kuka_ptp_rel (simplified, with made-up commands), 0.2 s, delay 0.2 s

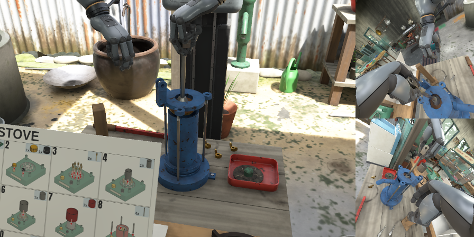R joints 31 91 -39 136 85 -44 1, 468 -185 339, -1 1 -100, 59 81 0, 23, tips 17 27 124, 25 67 125, 6 67 124, -13 41 66. L joints 91 68 -87 126 79 -39 25, 515 4 409, 4 -3 -100, -50 86 -5, 1, tips 18 -37 123, 24 -57 125, 6 -51 123, -14 -43 56. Torso joints 672. Base. Camera 1312 126 685, -85 -15 -51, -17 98 0

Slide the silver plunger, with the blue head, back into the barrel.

R: GRIP(23.0)
L: PTP_REL {A1 -0.35, A2 -0.25, A3 -0.18, A4 -0.10, A5 -0.69, A6 0.19, A7 0.29}
L: GRIP(0.0)
